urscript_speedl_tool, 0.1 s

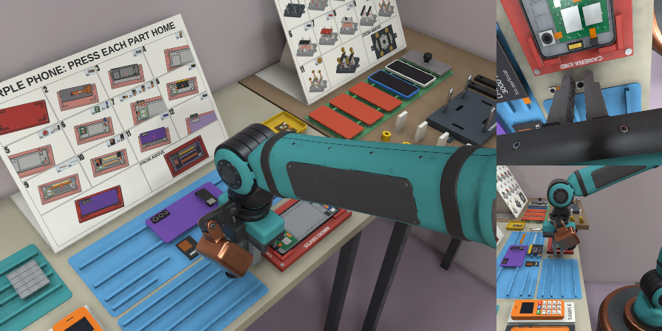R 5 697 528, 0 100 0, 68 0 -73, 13. Camera 702, 0 68 73, 100 0 0

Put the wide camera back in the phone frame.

speedl(in_tool([0.000, 0.000, 0.000, 0.00, 0.00, 0.00]), a=5)
rq_move(232)
